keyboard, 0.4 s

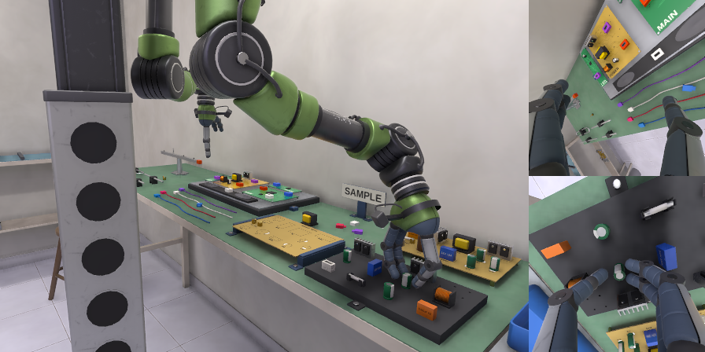R 268 297 590, 0 100 0, -41 0 91, 24, tips 0 -21 146, 12 20 147, -12 20 147. L -184 120 1264, 9 84 54, -14 55 -83, 126, tips 0 75 145, 12 -74 147, -12 -74 147. Base. Camera 342, 0 19 98, 100 -1 0

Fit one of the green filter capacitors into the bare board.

R> x11 thumb 0 5 0 index 0 -6 1 middle 0 -6 0
